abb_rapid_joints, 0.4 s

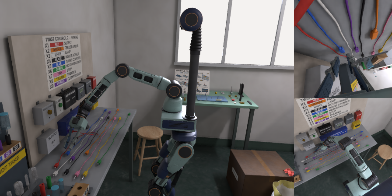R joints -6 65 5 76 -111 -46 55, 650 310 54, 14 75 -64, -98 18 0, 27. Torso joints 382. Base. Camera 44 1430 744, 11 -95 -30, -99 -12 2
MoveAbsJ [-6.4,64.6,5.3,75.7,-111.1,-45.8,54.8], vmax, fine, tool0;
g_MoveTo 26.9;
Set_torso [381.5];
Set_base [0.0,0.0,0.0];

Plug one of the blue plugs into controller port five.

MoveAbsJ [-6.9,69.7,4.4,69.4,-113.6,-49.3,54.8], vmax, fine, tool0;
Set_base [0.1,0.0,0.0];
